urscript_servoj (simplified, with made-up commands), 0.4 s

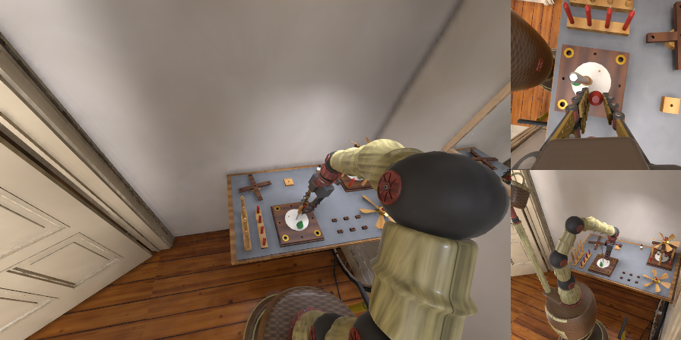R joints 12 -1 36 98 14 55 -131, 492 -36 128, -8 23 -97, 94 34 0, 29. Torso joints 173. Base. Camera 57 192 825, 69 1 -72, 2 -100 0
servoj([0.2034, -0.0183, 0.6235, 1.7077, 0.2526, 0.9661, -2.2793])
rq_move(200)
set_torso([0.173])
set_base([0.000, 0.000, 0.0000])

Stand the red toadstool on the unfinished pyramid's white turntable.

servoj([0.2044, -0.0018, 0.6368, 1.7047, 0.2572, 0.9404, -2.2881])
rq_move(255)
